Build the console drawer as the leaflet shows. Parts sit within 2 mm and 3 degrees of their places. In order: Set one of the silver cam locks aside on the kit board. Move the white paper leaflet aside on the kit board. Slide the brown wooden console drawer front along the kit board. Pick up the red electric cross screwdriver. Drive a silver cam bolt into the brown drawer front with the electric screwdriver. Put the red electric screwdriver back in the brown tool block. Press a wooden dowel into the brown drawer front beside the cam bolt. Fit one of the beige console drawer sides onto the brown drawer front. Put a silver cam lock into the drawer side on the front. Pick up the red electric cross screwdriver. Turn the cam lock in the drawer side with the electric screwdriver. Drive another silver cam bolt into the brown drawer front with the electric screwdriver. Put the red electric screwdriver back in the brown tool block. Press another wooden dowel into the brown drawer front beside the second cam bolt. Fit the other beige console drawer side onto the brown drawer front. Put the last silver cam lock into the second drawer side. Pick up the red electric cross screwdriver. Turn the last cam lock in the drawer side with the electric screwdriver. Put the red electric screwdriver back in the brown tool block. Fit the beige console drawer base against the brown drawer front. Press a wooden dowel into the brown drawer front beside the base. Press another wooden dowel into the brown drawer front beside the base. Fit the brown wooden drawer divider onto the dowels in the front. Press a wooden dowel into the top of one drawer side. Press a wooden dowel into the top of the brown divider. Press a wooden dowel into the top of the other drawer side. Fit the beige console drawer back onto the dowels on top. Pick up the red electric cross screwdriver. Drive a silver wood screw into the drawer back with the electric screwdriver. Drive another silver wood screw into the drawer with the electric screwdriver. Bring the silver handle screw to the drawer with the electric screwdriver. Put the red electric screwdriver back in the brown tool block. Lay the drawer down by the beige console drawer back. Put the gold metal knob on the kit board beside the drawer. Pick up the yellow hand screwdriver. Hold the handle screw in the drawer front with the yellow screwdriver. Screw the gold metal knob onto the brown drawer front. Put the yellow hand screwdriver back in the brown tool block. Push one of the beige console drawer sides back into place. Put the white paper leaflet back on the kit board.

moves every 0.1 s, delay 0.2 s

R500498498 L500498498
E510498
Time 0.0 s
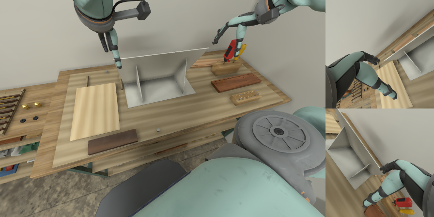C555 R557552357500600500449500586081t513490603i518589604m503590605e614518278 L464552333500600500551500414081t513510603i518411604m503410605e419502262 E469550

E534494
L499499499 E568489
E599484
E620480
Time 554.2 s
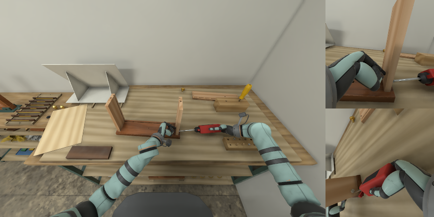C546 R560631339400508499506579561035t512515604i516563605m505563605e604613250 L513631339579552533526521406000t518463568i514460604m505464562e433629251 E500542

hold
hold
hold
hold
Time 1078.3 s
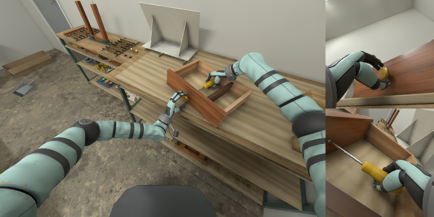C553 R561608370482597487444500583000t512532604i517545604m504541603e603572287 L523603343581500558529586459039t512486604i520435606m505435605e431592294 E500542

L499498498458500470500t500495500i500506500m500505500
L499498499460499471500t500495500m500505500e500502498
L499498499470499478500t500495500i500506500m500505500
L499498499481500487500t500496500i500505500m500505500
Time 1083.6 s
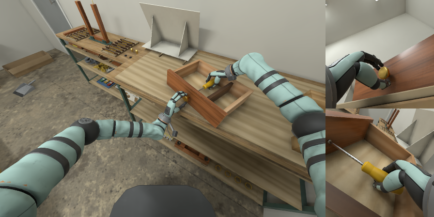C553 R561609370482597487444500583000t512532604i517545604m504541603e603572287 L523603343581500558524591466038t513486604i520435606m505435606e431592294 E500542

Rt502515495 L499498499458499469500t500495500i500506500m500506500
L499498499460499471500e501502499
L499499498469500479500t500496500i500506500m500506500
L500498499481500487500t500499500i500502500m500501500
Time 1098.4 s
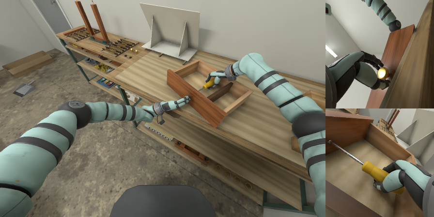C553 R561609370482598487444500583000t512534603i517543603m504541603e603572287 L524603343582501558468584544039t512486605i520435606m506435605e429578301 E500542

L499498499458499468500
L499498499457499469500
L499498498457500469500e504513492
L499499498458500469500
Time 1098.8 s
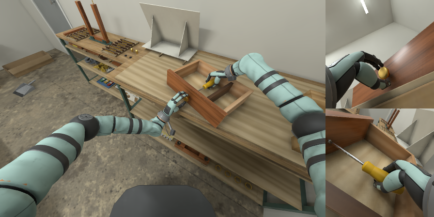C553 R561609370482597487444500583000t512534603i517543603m504541603e603572287 L524603343582500558513597482039t512486605i520435606m506435605e431589296 E500542

L499499498458499470500t500497500i500503500m500503500
L499498498458499470500t500495500i500506500m500508500e501504497
L500498499460500471500m500505500
L500498499470500478500t500495500i500506500m500505500
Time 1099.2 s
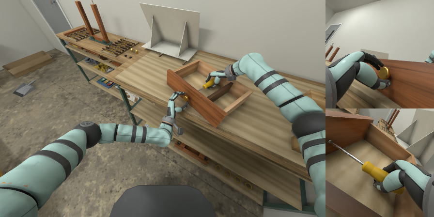C553 R561609370482597487444500583000t512534603i517543603m504541603e603572287 L524603343581500558550551430038t512486605i520435606m506435605e431594292 E500542

L499498499481500486500t500496500i500505500m500505500
L499498499491500494500t501498499i499502499m500501499
Lt502491498i499504499m500503499
L499498499500500500500t502484496i499507498m499506498
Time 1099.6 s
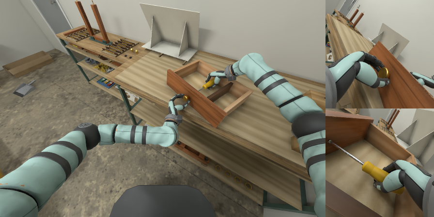C553 R561609370482597487444500583000t512534603i517543603m504541603e602572287 L524603343581499558558496419027t512482605i520442606m506442605e431595292 E500542

Lt502482495i499509497m499507497
L498498499503500502500t502481495i499510497m499508497
L498498499519500513500e503498502
L498498499536500525500
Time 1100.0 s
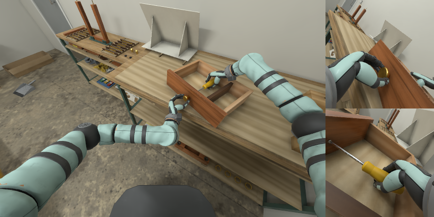C553 R561609370482597487444500583000t512534603i517543603m504541603e602572287 L524603343581500558558493419024t512480604i520443605m505444605e431595292 E500542

L499498499544500531500
L499498499545500532500e503493505
L499499499545500532500
Rt503514496i500491497 L499499498544500531500
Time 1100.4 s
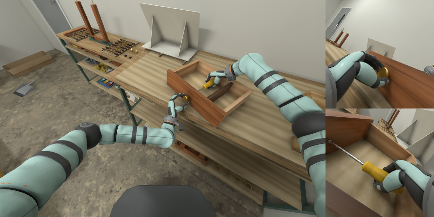C553 R561609370482598487444500583000t512534603i517543603m504541603e602572287 L524603343581500558552546428024t512480604i520443605m505444604e432595292 E500542

L499499498544500531500e499485509
L499498498544500532500
L499498498544500532500
L499499498544501532500e496473513
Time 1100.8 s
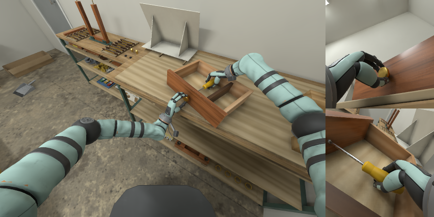C553 R561609370482598487444500583000t512533603i518544604m504541603e603572287 L524603343581499558515597480023t512479604i520442605m505444605e432590295 E500542

L499499498544501532500
L499499499544500532500
L499499498543500532500t502484495i498512497m501509497e494462511
L499499498543500532500
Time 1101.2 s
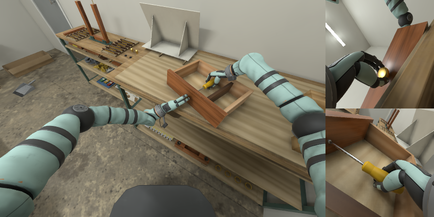C553 R561609370482597487444500583000t512533604i518545604m504541603e603572287 L524603343581500558468583545023t511478604i520442605m504443605e429578301 E500542

L499499499543500532500
L499499499544500532500e496458506
Rt504514494 L498499499544500533500t506483495i499510497
L498499499540500531500t505487497i499508498m500507498
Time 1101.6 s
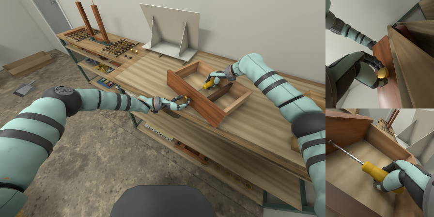C553 R561609370482597487444500583000t512533604i518545604m504541603e603572287 L524603343581500559442516580024t509479604i520443605m505443605e425562305 E500542

L498499499524500519500t502495499i500502499m500502499
L498499499508500506500t499500500i500499500m500499500
Ri498489495 Lt500501500i500498500m500498500
Lt500501500i500498500m500498500
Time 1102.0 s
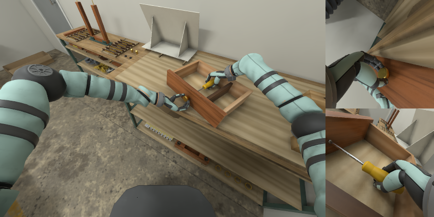C553 R561609370482597487444500583000t512534603i518545604m504541603e602572287 L524603344581500558450448569025t509480604i520443605m506443605e423548306 E500542

Lt501502500i500497500m500498500
Lt501503500m500498500
L500498498500500500500
L500498498497500498500i500498500m500498500
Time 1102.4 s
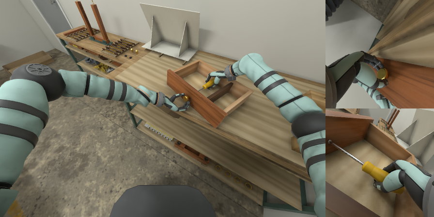C553 R561609370482598487444500583000t512534603i516544603m504541603e603572287 L524604343581500558450448570029t508482604i520440605m505439605e423548305 E500542

L499498499482500487500t502503500i500497500m500497500
L499499499466500475500t503503500i500497500
L499499499459500470500e508535499
L499499498457500469500m500499500
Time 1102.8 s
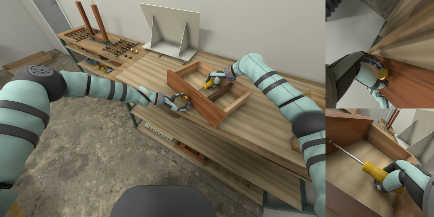C553 R561609370482598487444500583000t512534603i516544603m504541603e603572287 L524603343581501558446461575034t509484604i520437605m506437605e423550306 E500542

L499498498457500468500i500499500
L499498498457499468500e510542492
L499498498457499468500
L499499499457500468500
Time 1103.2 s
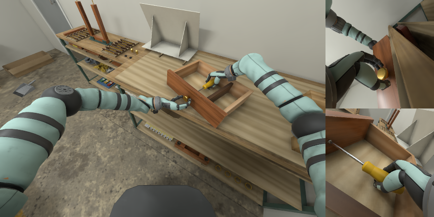C553 R561609370482598487444500583000t512534603i516544603m504541603e603572287 L524604343582501558446537575039t512486604i520435605m506435605e426566304 E500542

L498499499457500468500e511534488
L499499498458499469500
L499498498457499469500
L499498499457499468500e507521489
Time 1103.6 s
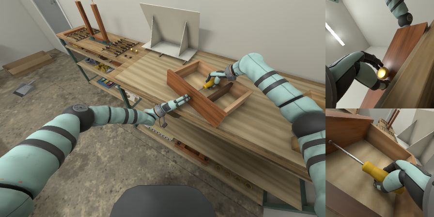C553 R561609370482598487444500583000t512534603i516544603m504541603e603572287 L524603343582501557478593530039t512486604i520435605m506435605e430581300 E500542

L499498499457499468500
L499499498457499469500
L499499498458500470500e503510494
L499498499458500470500t501498500i500502500m500503500
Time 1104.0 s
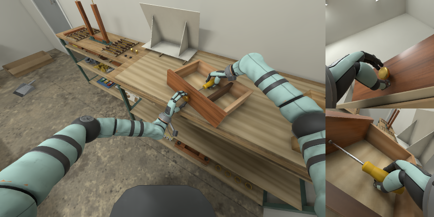C553 R561609370482598487444500583000t512534603i516544603m504541603e603572287 L524603343582500558524591466039t512486604i520435605m506435605e432590295 E500542

L499498499458499470500t501492500i500508500m500508500
L499498498460499471500t501498500i500501500m500501500e501502498
L500499498470500478500t501492499i499503499m500503499
L500498499481500486500t500502500i500503500m500504500
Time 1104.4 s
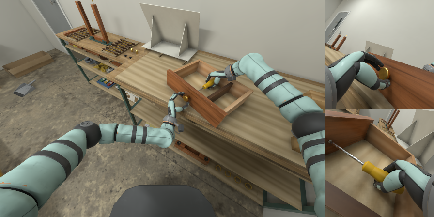C553 R561609370482598487444500583000t512534603i516544603m504541603e603572287 L524603343581500558555533423034t512484604i520437605m506438605e432594292 E500542

L499499499491500494500
L499498500i500503501
L499498500500500500500t500499500i499500500m500501500
Lt501491499i499503499m500503499
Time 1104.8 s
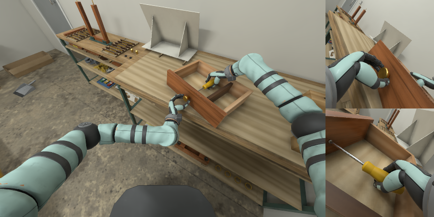C553 R561609370482598487444500583000t512534603i516544603m504541603e602572287 L524604343581500558558493419029t513483604i520441605m506442605e431595292 E500542

L499498498503500502500t501483497i499506498m500506497
L499498499519500513500t501487498i500505499m500505498
L499498499536500525500t501488498i500506499m499506498e504498503
L499498499544500531500t501487497i499507499m499507498
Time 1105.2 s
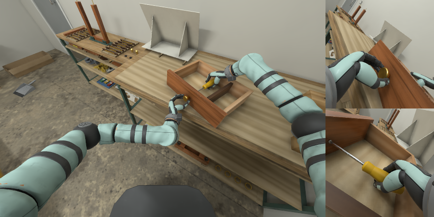C553 R561609370482598487444500583000t512534603i516544603m504541603e602572287 L524604343581500558558495419025t513481604i519442605m506444605e431594292 E500542

L499498499545500532500t502485496i499508498m499508497
L499498499544500532500t502483495i499509497m500508497e502491506
L499499498544500531500m500508497
L499499498544500531500
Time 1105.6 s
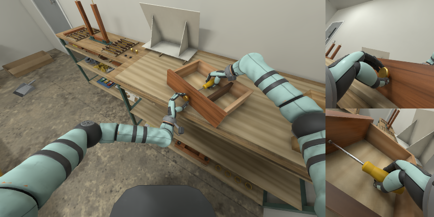C553 R561609370482598487444500583000t512534603i516544603m504541603e603572287 L524603343581500558545564438024t513480604i520443605m505444605e432593293 E500542

L499499498544501532500i499510498e498481511
L499499498544501532500
L499499498544500532500
L499499498543500532500e495469513
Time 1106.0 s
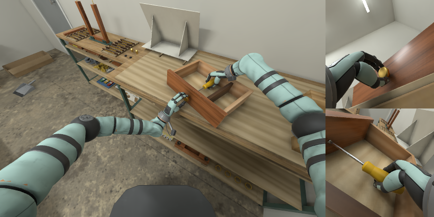C553 R561609370482598487444500583000t512534603i516544603m504541603e603572287 L524603343581500558503600497024t513479604i520442605m505444605e431587297 E500542

L499499498543501532500
L499499498544501532500
L499500498544500532500e493460510
L499500499544500533500
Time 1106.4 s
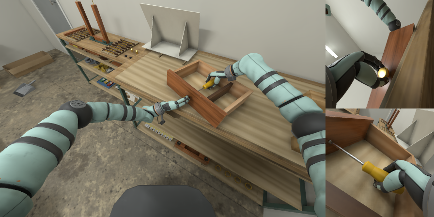C553 R561609370482598487444500583000t512534603i516544603m504541603e603572287 L524603343581500558455563564024t511479604i520442605m505443605e427570303 E500542

L499499499544500533500
L499499499543500532500
L498500499540500530500t504488497i499508498m500508497e498466501
L498499499525500519500t501496499i500502499m500503499
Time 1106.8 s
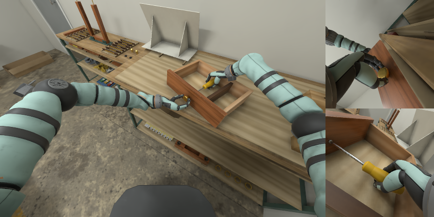C553 R561609370482598487444500583000t512534603i516544603m504541603e603572287 L524603344581499558442494581024t510479604i520442605m505443605e425556306 E500542

Rt503513495 L498499499508499507500t500501500i500499500m500499500
Li500498500m500498500
Lt501501500i500498500m500498500
Lt501502500i500498500m500498500
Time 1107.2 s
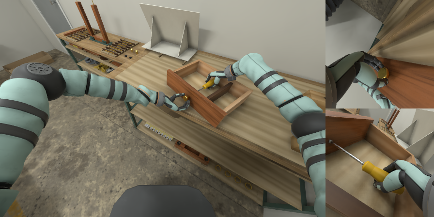C553 R561609370482597487444500583000t512534603i516544603m504541603e602572288 L524603344581500558451448569026t510480604i520442605m505442605e423547306 E500542

Lt500503500i500497500
Lt500502500m500499500
L500498498497500497500t500502500i500497500m500498500
L500499498482500487500t501503501i500497500m500496500
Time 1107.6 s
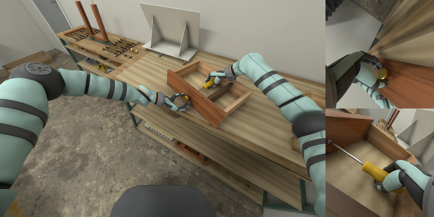C553 R561609370482598487444500583000t511534603i516543603m504541603e603572287 L524603343581501559450448569031t510482604i520439605m505439605e423547305 E500542

L499499498466500475500t502503501
L499499499459500470500m501498500e509534499
L499498499457500469500
L499498498457500468500
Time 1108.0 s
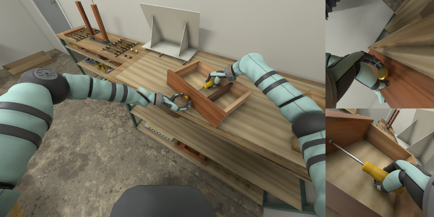C553 R561609370482598487444500583000t511534603i516543603m504541603e603572287 L524603343581501559443479579037t511485604i520436605m505435605e424553306 E500542

L499499497458500468500e510543493
L499499498457500468500
L499498499457499469500
L499498499458499469500e510533487
